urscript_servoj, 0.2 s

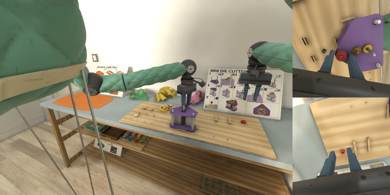R joints 16 56 -21 97 57 -93 20, 687 -567 192, 0 0 -100, 4 100 0, 29. L joints 38 -5 -60 76 31 -99 121, 683 -274 121, -1 -1 -100, -87 49 0, 33. Torso joints 945. Base. Camera -77 -389 458, 84 41 -36, 42 -91 -5
servoj([0.2857, 0.9729, -0.3603, 1.6996, 0.9961, -1.6219, 0.3502]) # right
rq_move(189) # right
servoj([0.6686, -0.0950, -1.0542, 1.3191, 0.5386, -1.7253, 2.1171]) # left
rq_move(178) # left
set_torso([0.945])
set_base([0.000, 0.000, 0.0000])

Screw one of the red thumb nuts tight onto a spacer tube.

servoj([0.2865, 0.9726, -0.3607, 1.6997, 0.9959, -1.6227, 0.3505]) # right
servoj([0.6367, -0.1149, -1.0096, 1.3209, 0.4769, -1.7456, 2.3533]) # left
rq_move(253) # left
